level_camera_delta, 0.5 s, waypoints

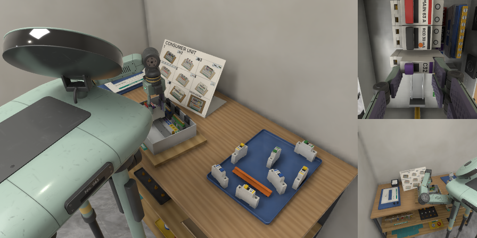R -128 698 947, 0 100 0, 85 0 53, 44. Base. Camera 829, -2 63 78, 100 4 0

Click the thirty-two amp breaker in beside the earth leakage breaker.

R498512502500500500491 B500500500
